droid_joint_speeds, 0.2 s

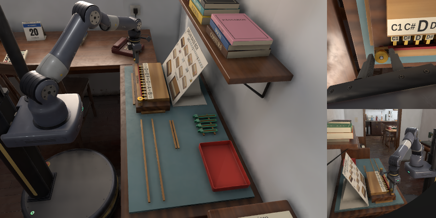R joints -49 60 48 -1 71 -146, 464 458 95, 0 -1 -100, 26 -97 1, 36. Torso joints 475. Base. Camera 444 -788 830, 12 72 -68, 99 -13 4

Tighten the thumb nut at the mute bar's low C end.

[0.00, 0.00, 0.00, 0.01, 0.00, -1.34, 0.77, 0.000, 0.000, 0.000, 0.00]
